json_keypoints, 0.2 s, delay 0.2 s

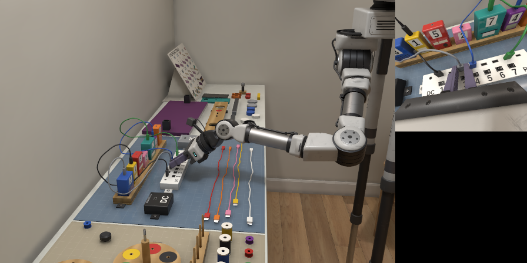R 827 208 810, 81 -7 -59, -7 -100 2, 15. Base. Camera 552 1435 1381, 15 -93 -34, -99 -15 -2
{"arm": {"points": [729.7, 216.9, 880.4, 827.9, 225.4, 809.8, 825.4, 191.0, 810.6]}, "base": [0.0, 0.0, 0.000]}

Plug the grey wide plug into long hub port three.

{"arm": {"points": [731.8, 216.5, 872.1, 827.5, 218.1, 799.0, 826.1, 198.2, 799.5]}, "base": [-0.1, -0.2, 0.000]}
